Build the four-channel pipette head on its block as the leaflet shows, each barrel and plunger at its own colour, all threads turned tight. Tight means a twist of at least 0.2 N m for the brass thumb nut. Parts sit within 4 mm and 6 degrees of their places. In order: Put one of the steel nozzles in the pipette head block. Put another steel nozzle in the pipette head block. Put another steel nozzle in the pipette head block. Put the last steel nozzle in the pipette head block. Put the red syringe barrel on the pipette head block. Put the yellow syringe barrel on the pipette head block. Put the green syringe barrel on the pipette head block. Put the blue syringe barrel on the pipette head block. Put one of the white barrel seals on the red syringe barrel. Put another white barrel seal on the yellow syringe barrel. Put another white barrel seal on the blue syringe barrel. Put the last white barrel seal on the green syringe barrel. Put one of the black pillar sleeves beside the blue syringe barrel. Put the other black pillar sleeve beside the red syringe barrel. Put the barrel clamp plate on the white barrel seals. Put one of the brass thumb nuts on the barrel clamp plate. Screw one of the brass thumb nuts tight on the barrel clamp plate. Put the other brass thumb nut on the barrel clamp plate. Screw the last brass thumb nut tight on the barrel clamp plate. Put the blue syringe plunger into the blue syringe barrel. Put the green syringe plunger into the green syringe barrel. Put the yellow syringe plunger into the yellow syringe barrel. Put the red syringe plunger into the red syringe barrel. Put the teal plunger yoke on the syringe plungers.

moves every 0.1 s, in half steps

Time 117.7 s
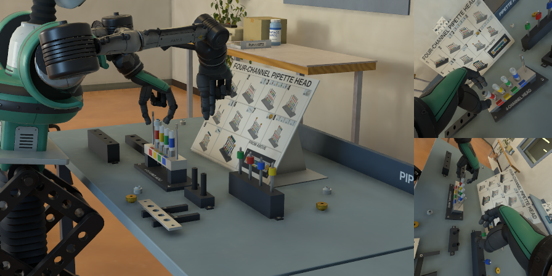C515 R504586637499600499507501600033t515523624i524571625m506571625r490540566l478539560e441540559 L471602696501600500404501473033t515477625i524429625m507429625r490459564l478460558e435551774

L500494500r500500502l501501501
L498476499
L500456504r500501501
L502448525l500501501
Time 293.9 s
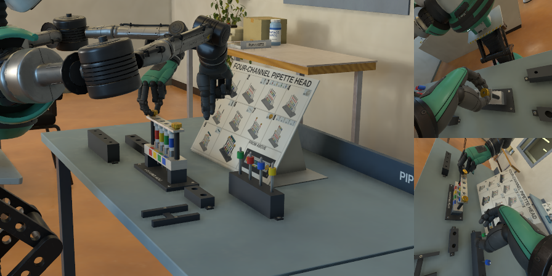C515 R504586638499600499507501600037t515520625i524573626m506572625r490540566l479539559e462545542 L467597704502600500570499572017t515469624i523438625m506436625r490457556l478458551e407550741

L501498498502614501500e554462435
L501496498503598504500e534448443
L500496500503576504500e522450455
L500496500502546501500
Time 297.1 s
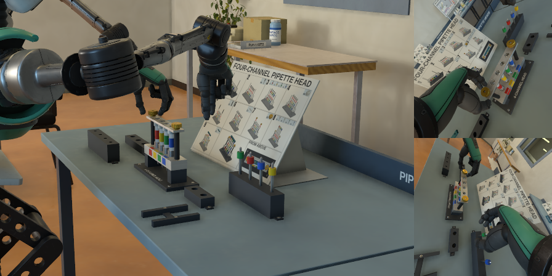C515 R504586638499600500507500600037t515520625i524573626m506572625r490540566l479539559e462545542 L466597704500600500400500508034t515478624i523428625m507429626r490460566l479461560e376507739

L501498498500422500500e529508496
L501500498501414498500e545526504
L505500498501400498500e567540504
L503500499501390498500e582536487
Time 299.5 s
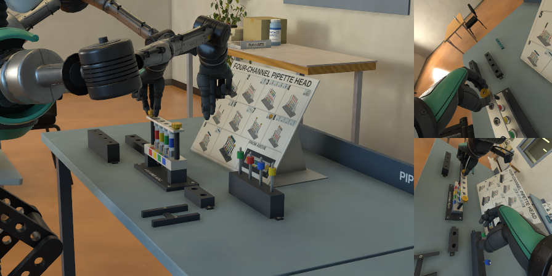C515 R504586638499600500507500600037t515520625i524573626m506572625r490540566l479539559e462546542 L467597703501600500538499408017t516470624i524438625m506437625r490460564l478461557e410518721

L499498502501606503500t502470488i498515495m500514494r500500497l501499498e451474541
L499498502502612501500t502466485i498517494m499516493l501499498
L497498501500612500500t503463483i497518493m499517492r500500497l500500498e431486560
L497500501500614500500t502465485i497516494m499515493l500500498
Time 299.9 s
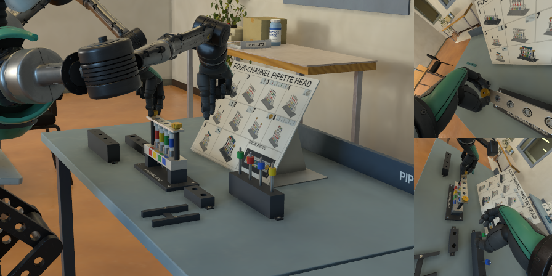C515 R504586638499600500507500600037t515520625i524573626m506572625r490540566l479539559e462545542 L467597703500600500462500407016t516470624i524439625m505438625r490460561l479460555e399514731

L496498503500614500500t501469487i497514495m500513494r500499497l500500498e418514573
L496498503500614500500t501473489i498513495m500512495l500499498
L497500501500610500500t500476491i498512496m501510496r500499498l500499498e419554579
L496500503500604500500t499479492i498511496m501509496r500499498
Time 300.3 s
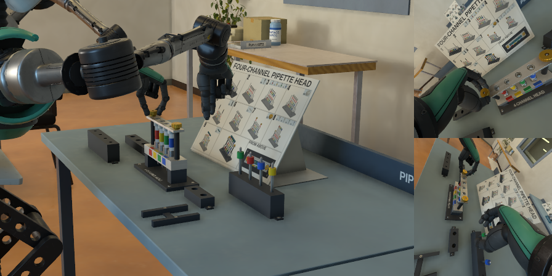C515 R504586638499600500507500600037t515520625i524573626m506572625r490540566l479539559e462545542 L467597703500600500407500464017t516469624i524438625m506437625r490459558l478459552e382520747

L498498504498600499500t499482494i498510497l500499499
L499498502498594499500t499483495i498510497m499509496r500499499
L499498502498586499500t499483494m499510496r499498499e480556528
L500498500500584500500t500481494e494580530
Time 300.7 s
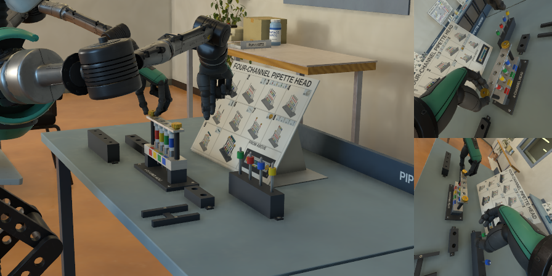C515 R504586638499600500507500600037t515520625i524573626m506572625r490540566l479539559e462545542 L466597703500600501405500530017t515469624i524438625m506436625r490458556l478458551e373531755

L502498501500588500500t501480493i498511496m500511495e512592526
L501498503497592501500t501478492i497511496m500512495e528580511
L499498502497600501500
L500498500500608500500t502476491i497512496
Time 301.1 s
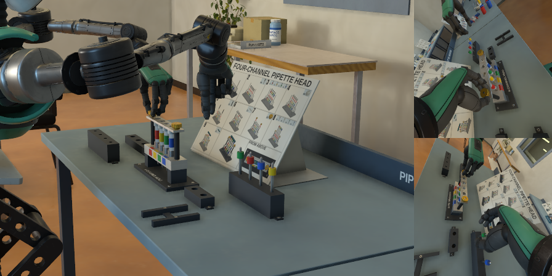C515 R504585638499600500507500600037t515520625i524573626m506572625r490540566l479539559e462545542 L466597704500600501443499582017t515469624i523438625m506436625r489457556l478458551e378546758

L500498500500612500500t502475490i498513495m499513494
L502498501500614500500t502474490e591516460
L502498501500614500500i498514495
L501498498502614501500t502473489m500514494e592498440
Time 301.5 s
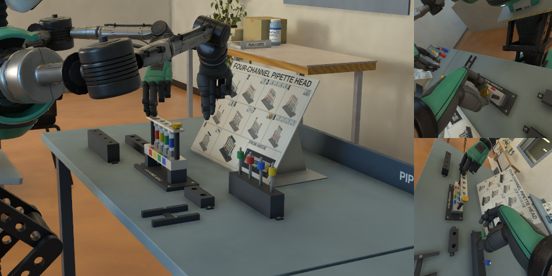C515 R504586638499600499507501600037t515520625i524573626m506572625r490540566l479539559e462545542 L466598704501600500510500599017t515469624i524438625m506437625r489457556l478458551e396551750

L501498498502614501500e586486433
L501498498504614502500t502474489
L501498498504614500500t501474490m500513495e564480433
L501498498503612499500e549456437
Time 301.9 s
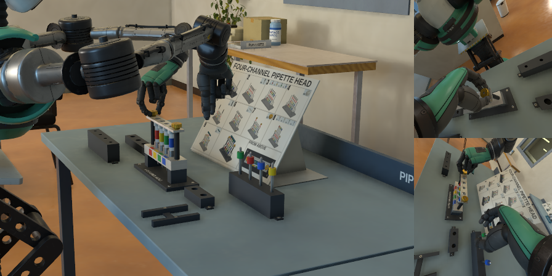C515 R504586638499600499507501600037t515520625i524573626m506572625r490540566l479539559e462545542 L467598704501600499585499552017t515470624i523438625m506437625r489457556l478458551e411549737

L500496500502594501500e533446447
L500496500504570502500t501476491i498512496m499511495e519456460
L500498500504540500500
Lt500478492i498511496
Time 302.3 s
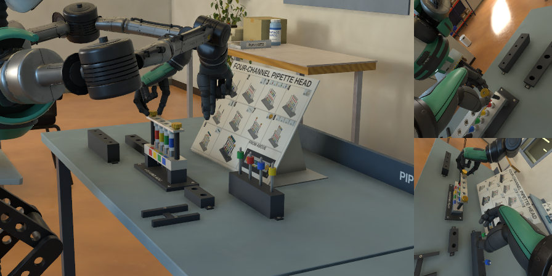C515 R504586638499600500507501600037t515520625i524573626m506572625r490540566l479539559e462545542 L467598704500600499600500503017t515470624i523438625m506437625r489457556l478458551e416541730

hold
Lm500510496
Lt500482494i499509497m500508497
Lt500493498i500504499m500503499
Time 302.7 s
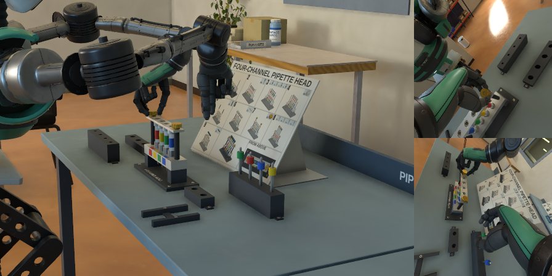C515 R504586638499600500507500600037t515520625i524573626m506572625r490540566l479539559e462545542 L467598704501600500600499502017t515470624i524438625m506437625r489457556l478458551e416541729

Lt500501500i500499500m500499500
Lt500501500
L500498500500496500500t500501500i499498500m500499500
L500498500500478500500t500502500i500498500m500498500e493496505
L500498500500454500500t500505500i500495500m500495500r500500501l500500501
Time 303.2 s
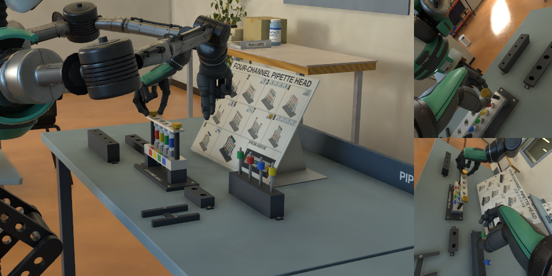C515 R504586638499600500507500600037t515520625i524573626m506572625r490540566l479539559e462545542 L467597704501600500600499508023t515473624i523435625m506435626r489457556l478458551e416541730

L497498501501424498500t500506500i500493500m500494500r500502504l501502503
L497500501499402497500t500504500i500495500r500501503l500501503e463504549
L497500501498390499500r500502506l501502505
L499500502498386499500r500500504l500500503e436494562
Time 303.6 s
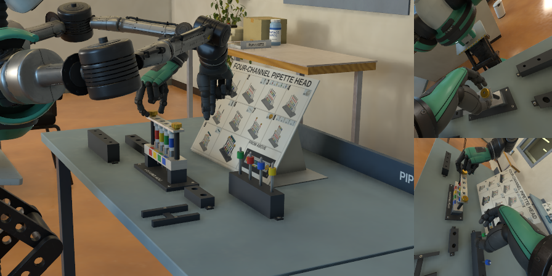C515 R504586638499600500507500600037t515520625i524573626m506572625r490540566l479539559e462546542 L467598704501600501575499566034t515478624i523429625m506429626r490459560l478460555e409541738

L497498501498386499500r500500504l500500503
L497498501498386499500r500500502l500500502e414488563
L498500499498386499500r500500502
L498500499498386499500r500500502l501500501e407478544
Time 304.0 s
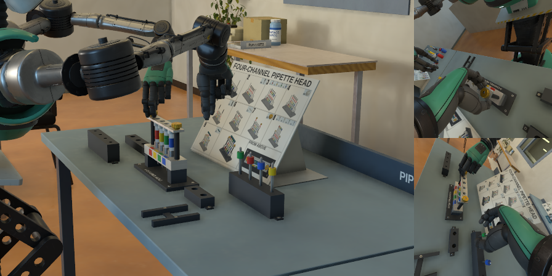C515 R504586638499600500507500600037t515520625i524573626m506572625r490540566l479539559e462546542 L467598704500600501503499600034t515478624i523429625m506429626r490459564l478460558e392539750

L498498499499386497500l501500501e410460530
L498498499499388497500r500501501
L498498499499398497500e438442499
L498500499499412497500l500501501
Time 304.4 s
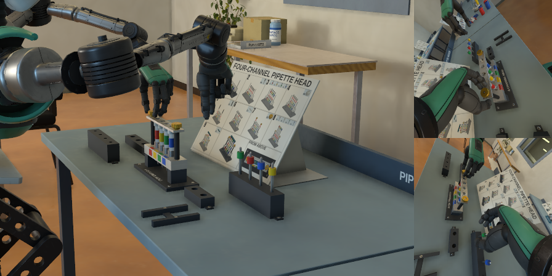C515 R504586638499600500507501600037t515520625i524573626m506572625r490540566l479539559e462545542 L466597704500600501431499572034t515478624i523429625m506429626r490460566l479460559e377530753

L500500500501420498500e477410460
L501498498501428498500
L498498499500434500500e505406431
L497498501500438500500e510434443
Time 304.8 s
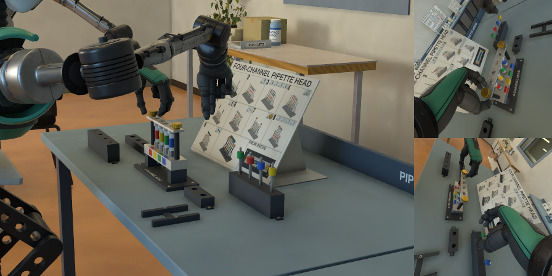C515 R504586638499600500507500600037t515520625i524573626m506572625r490540566l479539559e462545542 L467597704500600500404500528034t515478624i523429625m506429626r490460566l478461560e375511743

L499500502500434500500e514464462
L500500500500428500500e520492485
L501500498499422497500e531514500
L504498497499410497500e548530506
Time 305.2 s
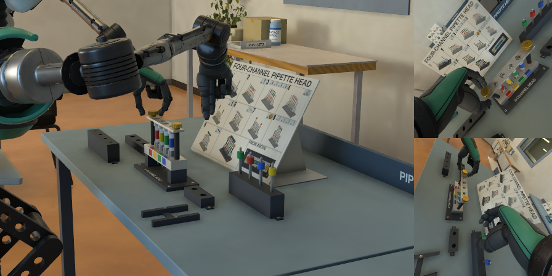C515 R504586638499600500507501600037t515520625i524573626m506572625r490540566l479539559e462545542 L466597704500600500402500478034t515478624i523429625m506429626r490460566l478461560e379508739

L504500497500398500500e572544502
L503500499500390500500e586536479
L501500498500386500500
L499500497500386500500
